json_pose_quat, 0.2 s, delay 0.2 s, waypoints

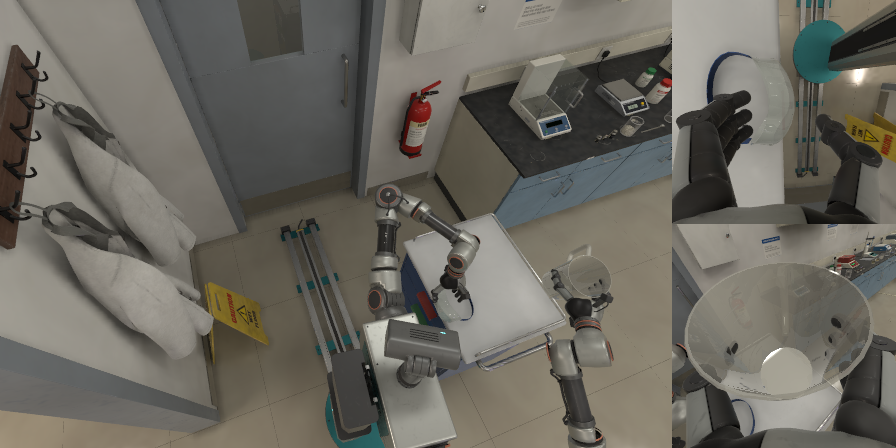R 613 134 1346, 48 85 -23, 86 -50 -7, 108, tips 0 -65 145, 23 61 147, 0 60 147, -23 58 147. L 328 264 1038, -6 -24 -97, -100 -3 7, 75, tips 0 47 145, 23 -45 147, 0 -45 147, -23 -46 146. Base. Camera -193 -134 2361, 11 52 -85, 98 -21 0
{"right": {"position": [0.613, 0.134, 1.346], "rotation": [0.335, -0.690, -0.370, -0.524], "gripper": 0.108, "thumb": [0.000, -0.065, 0.145], "index": [0.023, 0.061, 0.147], "middle": [0.000, 0.060, 0.147], "ring": [-0.023, 0.058, 0.147]}, "left": {"position": [0.328, 0.264, 1.038], "rotation": [0.109, 0.714, -0.689, 0.064], "gripper": 0.075, "thumb": [0.000, 0.047, 0.145], "index": [0.023, -0.045, 0.147], "middle": [0.000, -0.045, 0.147], "ring": [-0.023, -0.046, 0.146]}, "base": [0.000, 0.000, 0.000]}

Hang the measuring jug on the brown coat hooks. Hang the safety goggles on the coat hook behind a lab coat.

{"right": {"position": [0.614, 0.135, 1.346], "rotation": [0.335, -0.689, -0.370, -0.525], "gripper": 0.093, "thumb": [0.000, -0.041, 0.148], "index": [0.023, 0.050, 0.149], "middle": [0.000, 0.048, 0.149], "ring": [-0.023, 0.043, 0.148]}, "left": {"position": [0.329, 0.264, 1.034], "rotation": [0.109, 0.715, -0.687, 0.065], "thumb": [0.000, 0.048, 0.144], "index": [0.023, -0.046, 0.146]}}
